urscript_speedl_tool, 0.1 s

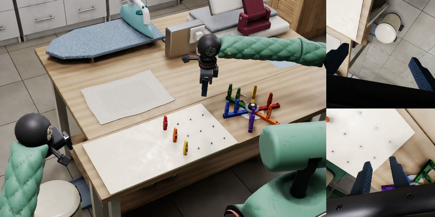R 193 1043 1342, 0 100 1, 9 -1 100, 32. L -298 919 846, 0 91 41, -77 26 -58, 110. Base. Camera 1214, 2 65 76, 100 -3 0

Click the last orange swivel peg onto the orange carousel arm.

speedl(in_tool([0.170, -0.194, -0.003, 0.00, -0.02, -0.71]), a=5) # right
rq_move(180) # right
speedl(in_tool([0.000, 0.000, 0.000, 0.00, 0.00, 0.00]), a=5) # left
rq_move(0) # left
set_base([0.000, 0.000, 0.00])
